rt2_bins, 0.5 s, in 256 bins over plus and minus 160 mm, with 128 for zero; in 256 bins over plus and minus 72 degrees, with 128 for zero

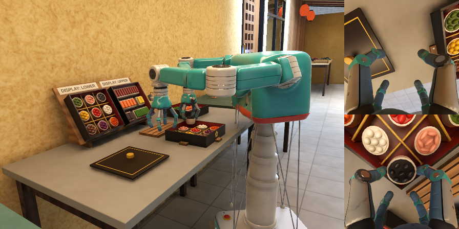R 380 -70 854, 1 -1 -100, 80 -59 1, 61, tips 0 -41 123, 41 0 123, 0 33 122, -33 0 122. L 522 206 895, 0 0 -100, -23 -97 0, 82, tips 0 48 123, 47 0 123, 0 -47 123, -47 0 123. Base. Camera 523 1215 1188, -4 -97 -24, -100 5 -4

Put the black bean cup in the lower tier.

0 129 126 106 128 128 128 154 128 133 127 121 128 126 128 120 126 135 128 126 128 128 128 128 128 128 90 128 128 128 128 128 128 128 128 128 128 128 128 128 128 128
